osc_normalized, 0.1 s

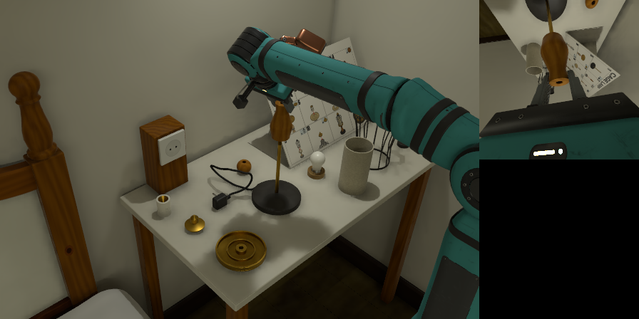R 619 -142 307, 8 -57 -82, 99 14 1, 33. Camera -117 668 938, 60 -54 -59, -67 -74 1

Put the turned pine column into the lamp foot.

[-0.004, 0.000, -0.038, 0.000, 0.000, 0.000, 1.00]
